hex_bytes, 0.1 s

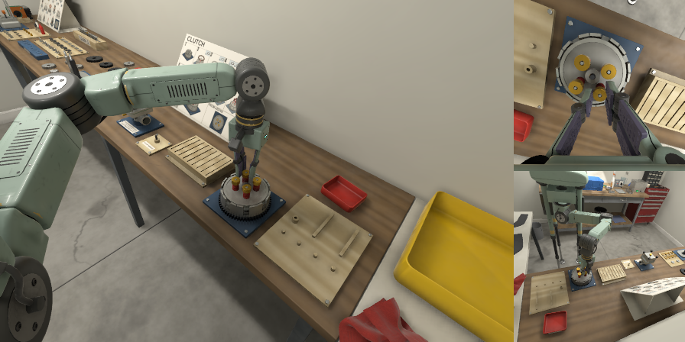R 9 444 505, 1 100 0, -92 1 39, 20. Base. Camera 547, 5 66 75, 100 -8 0

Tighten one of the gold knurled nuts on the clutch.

8008008008097F99D9EC1800800800
